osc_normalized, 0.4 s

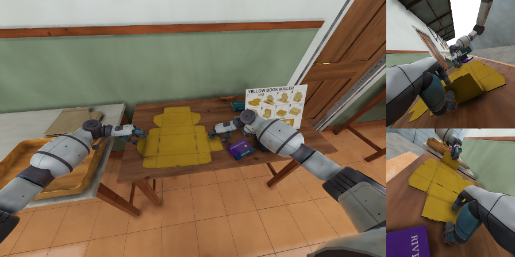R 684 -250 782, 5 14 -99, 31 94 15, 23, tips 26 29 132, 25 90 135, 8 54 93. L 706 216 843, 3 -57 -82, -4 82 -57, 10, tips 24 -36 132, 27 -78 133, 9 -54 85. Base. Head -9 47. Camera 185 -11 1460, 67 -10 -73, -15 -99 0

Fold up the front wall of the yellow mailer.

[0.000, 0.000, 0.000, 0.000, 0.000, 0.000, 0.62, -0.004, -0.008, 0.002, 0.000, 0.000, 0.000, 0.000, 0.000, 0.000, 0.006, 0.037, -0.079, 0.315, 0.005, -0.006, 0.91, -0.001, -0.003, 0.008, 0.001, 0.010, 0.004, 0.000, 0.000, 0.009, 0.000, 0.000, 0.000, 0.000, 0.000]
